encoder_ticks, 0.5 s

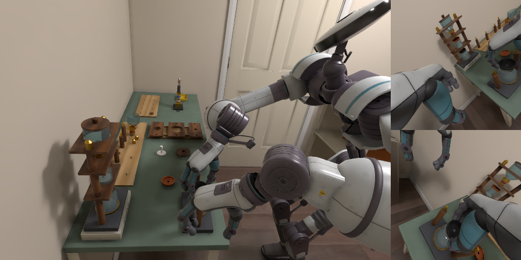R joints 92 7 -67 107 34 -94 53, 645 241 124, 0 0 -100, 89 46 0, 50, tips 20 22 153, 34 91 155, 9 93 155. L joints 87 88 -52 116 81 -58 15, 646 470 196, 0 1 -100, -97 25 0, 63, tips 21 -16 153, 34 -99 155, 9 -100 155. Torso joints 383. Base. Camera 745 845 679, -10 -87 -49, -99 7 8
3099,2128,1284,3263,2432,979,2651,50,20,22,153,34,91,155,9,93,155,3033,3050,1459,3366,2973,1387,2220,63,21,-16,153,34,-99,155,9,-100,155,383,0,0,2048

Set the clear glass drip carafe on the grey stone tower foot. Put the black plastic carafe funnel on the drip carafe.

3095,2128,1281,3258,2427,986,2650,36,21,34,152,33,87,154,9,87,153,3033,3049,1460,3364,2977,1388,2212,63,21,-15,153,34,-99,155,9,-100,155,383,0,0,2048
